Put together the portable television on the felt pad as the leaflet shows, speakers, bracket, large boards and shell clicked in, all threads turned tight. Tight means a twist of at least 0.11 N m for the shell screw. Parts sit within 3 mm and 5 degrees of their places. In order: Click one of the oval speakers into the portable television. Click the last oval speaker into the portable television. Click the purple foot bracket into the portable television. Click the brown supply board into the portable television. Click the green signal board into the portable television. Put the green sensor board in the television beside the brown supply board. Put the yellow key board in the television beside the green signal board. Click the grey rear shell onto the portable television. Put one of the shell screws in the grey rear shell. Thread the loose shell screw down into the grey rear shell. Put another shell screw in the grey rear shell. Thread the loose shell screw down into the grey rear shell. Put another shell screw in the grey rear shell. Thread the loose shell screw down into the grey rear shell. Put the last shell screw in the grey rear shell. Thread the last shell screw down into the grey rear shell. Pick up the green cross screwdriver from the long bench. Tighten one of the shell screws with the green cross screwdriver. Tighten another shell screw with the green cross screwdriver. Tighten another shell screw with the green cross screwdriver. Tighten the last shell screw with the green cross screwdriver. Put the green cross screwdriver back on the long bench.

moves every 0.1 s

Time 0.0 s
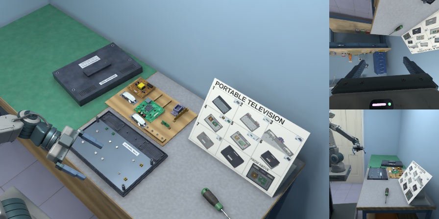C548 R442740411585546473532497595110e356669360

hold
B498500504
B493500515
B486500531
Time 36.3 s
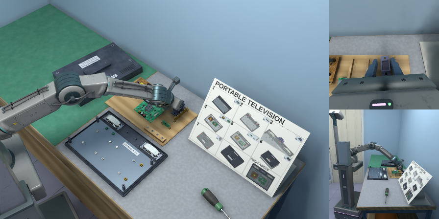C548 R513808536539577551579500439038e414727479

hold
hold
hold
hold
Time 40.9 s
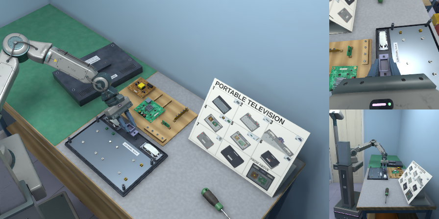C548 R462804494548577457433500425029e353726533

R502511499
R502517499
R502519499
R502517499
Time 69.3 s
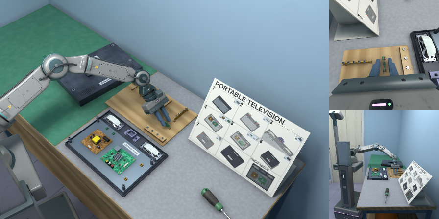C548 R499813510548577457433500426019e391736516

R500500500
hold
R500500500
hold
R500497500
R500492500
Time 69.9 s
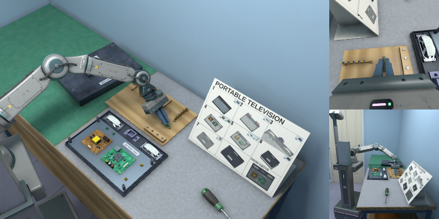C548 R499813510547577457433500426007e391736516

R500486500
R497481500
R488477498
R475475496
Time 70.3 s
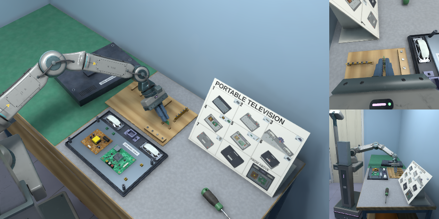C548 R497806509548577457433500426007e389731516

R458476494
R445479492
R436485490
R432492489
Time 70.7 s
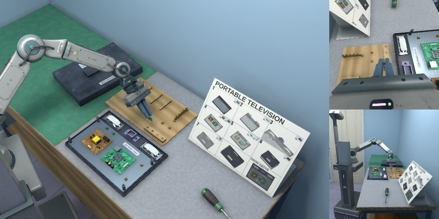C548 R477797506548577458433501426007e370714520

R432500489
R434505490
R439510490
R446512491
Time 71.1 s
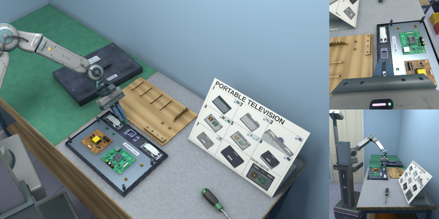C548 R450798502548577457433501426007e349705522

R460512494
R474508496
R487505498
hold
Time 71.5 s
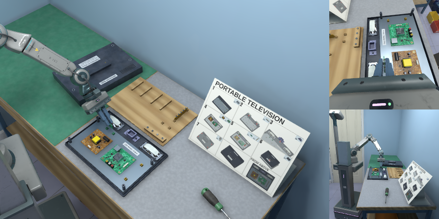C548 R438802500548577457433500426007e340704523

hold
hold
hold
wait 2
R500505500500499500500
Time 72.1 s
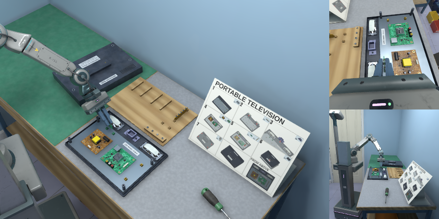C548 R438802500548577457433500426007e340704523

R500510500
R501513500500498500500
R501512500
R500508499
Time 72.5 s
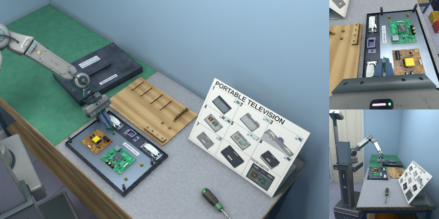C548 R438807500548577458434500425007e341707525

hold
hold
hold
R500501501
R500502501
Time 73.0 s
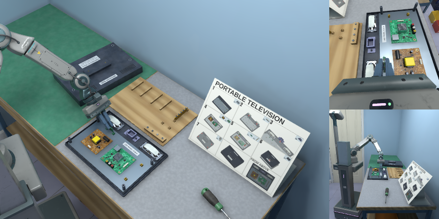C548 R438808500548577458434500424007e341707525

R500504500
R501504500
R500500500
hold
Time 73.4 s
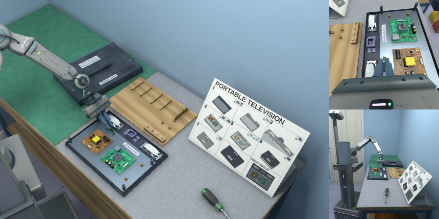C548 R438808500549577458435500424007e341708526

hold
hold
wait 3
R500499499
R500498498
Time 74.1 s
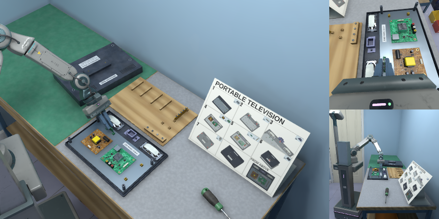C548 R438808500548577458434500424007e341707525

hold
R500500500
R500503501
R500505500
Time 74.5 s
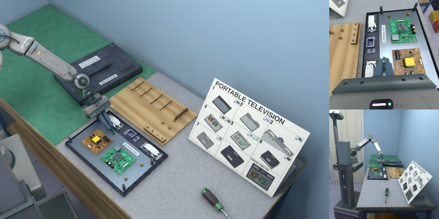C548 R438808500548577458434500424007e341707525

R500505500
R500506500
R500506500
R500505500
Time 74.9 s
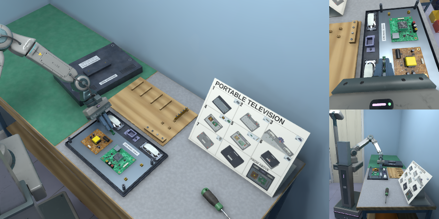C548 R438810500549577458435500424007e342709526

R500500500
hold
hold
hold
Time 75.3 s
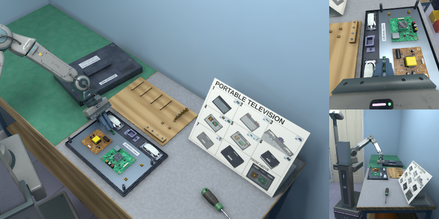C548 R438810500549577458435500424007e342709526

hold
hold
R500500500500500500511
hold
hold
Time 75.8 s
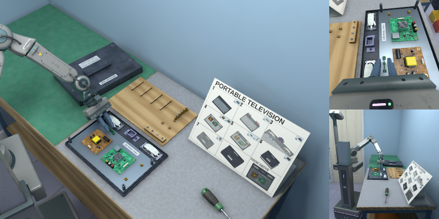C548 R438810500549577458435500424018e342709526

R500497500
R500494500
R500488500
R501483500500499500500
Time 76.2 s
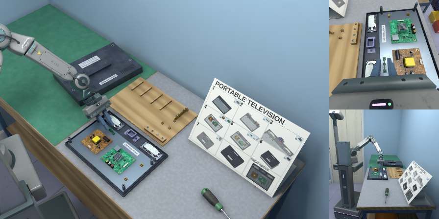C548 R438807500549577458435500424018e341707525

R508482503504494500500
R517484507508488500504
R528487510512482499500
R534491513514477497500
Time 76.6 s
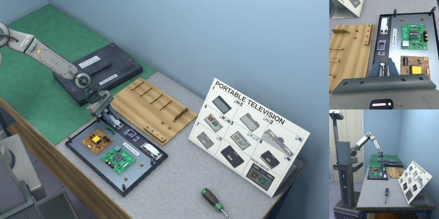C548 R446801503555580478450511414022e346697516

R536493514515474496500
R538492515514474494500
R540491515513474491500
R541491517510474489500e549494452
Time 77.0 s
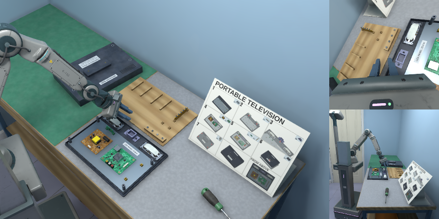C548 R462798509565575514486530406022e366686494

R548492518502473488500e544507469
R556495519493471487500e543518484
R561501518486471488500e545525488
R559506515482474491500e546527482
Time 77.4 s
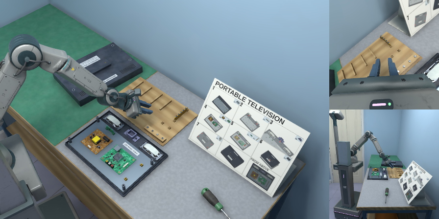C548 R485796516567567532528518406022e384692485

R544508511486480496500e540522474
R528508508492486499500e534516466
R518508506495489501500
R517508505495490501500
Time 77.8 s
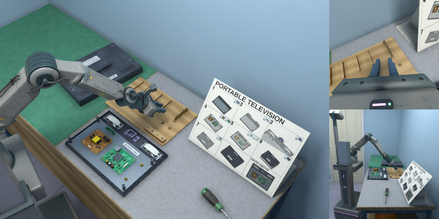C548 R496800520561570537546506412022e399699472

R519507505495490501500
R521506506496489501500
R525505508497486501500
R528507510497484502500
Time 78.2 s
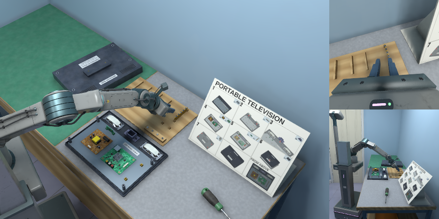C548 R504802522555573540558501419022e415716447

R527508510497483502500
R522507509497485501500
R515505506498489500500
R507503505
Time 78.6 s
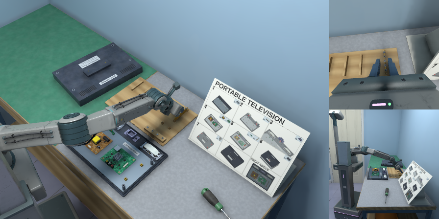C548 R514805525543577547574500432022e423738441

R502501502
hold
hold
hold
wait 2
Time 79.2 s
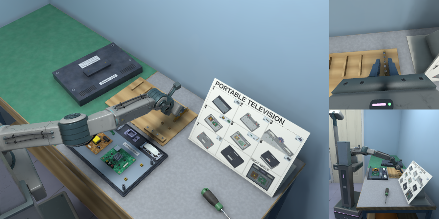C548 R514805525544576547574500433022e423739442

R502503502
R504507504
R504513504500500501500
R503517503
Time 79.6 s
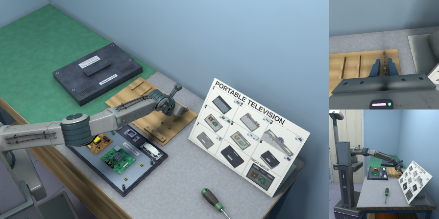C548 R516809526543577547574500433022e424742444

R502516501
R501512501
R500505500
hold
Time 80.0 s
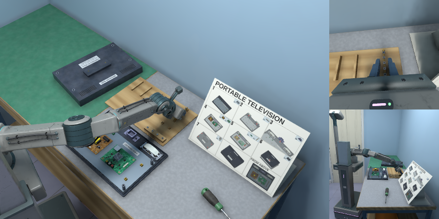C548 R516813527543577548574500433022e425745445

hold
hold
R500500500500500500478
hold
hold
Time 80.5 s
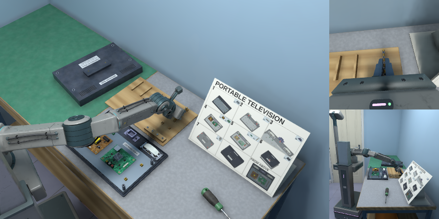C548 R516813526543577547574500433006e424745445

hold
hold
Re499492506
Re497485511
Re496482514
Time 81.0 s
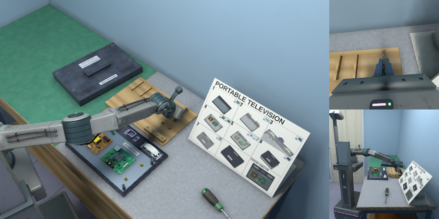C548 R516813526543577548574500433006e424742447

Re496483515
Re495484515
Re495486515
Re495488515
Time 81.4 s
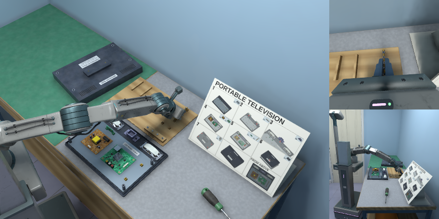C548 R516813527543577548574500433006e422736453

Re496490515
Re495490515
Re495491516
R500500500e495492516
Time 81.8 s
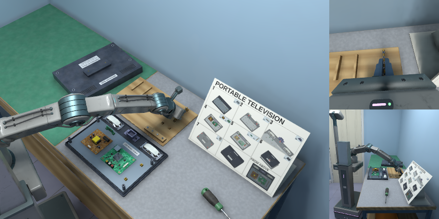C548 R516813527543577548574500433006e420732459

Re495493516
R500500499e495494516
Re495495517
Re495496518
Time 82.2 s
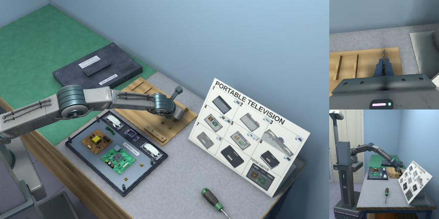C548 R516813526543577548574500433006e419729466

Re494496518
Re494497519
Re494499521
Re493500521
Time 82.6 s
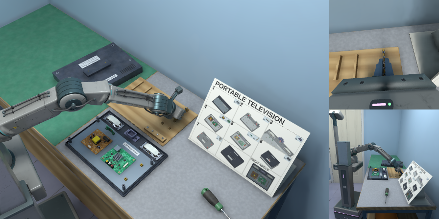C548 R516813526543577548574500433006e416728473

Re492501522
Re493503523
R501498500e493503519
R501496500e494500511
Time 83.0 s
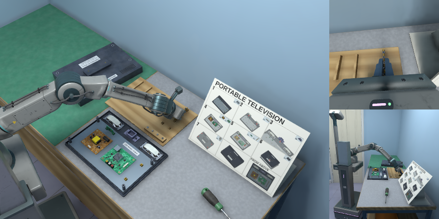C548 R516813527543577548574500433006e413729482

R500492499
R500487499
R498482497
R494479492
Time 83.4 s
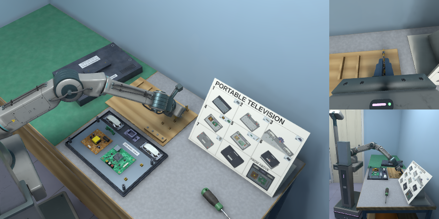C548 R516808526543577548574500433006e412726483

R488478482
R480477469
R474480459
R469485452
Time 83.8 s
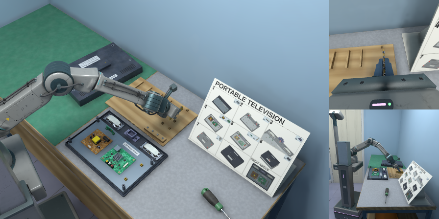C548 R509799515544576548574500433006e407712476

R467491449
R466496447
R465499446
R465501446
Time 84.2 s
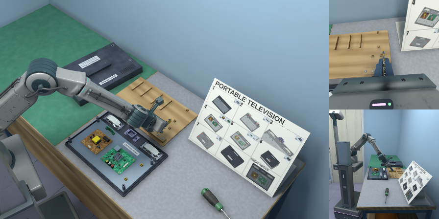C548 R495797493543577548574500433006e400697462

R465501446e485479472
R465501447e485482474
R466502448e486485475
R468505449
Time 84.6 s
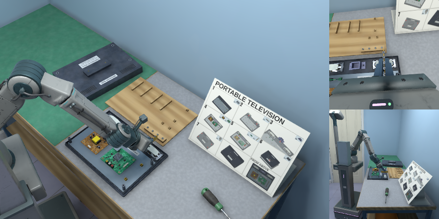C548 R481797471543577548574500433006e394689450

R470508452
R473511457500499500500
R477512465
R484509475
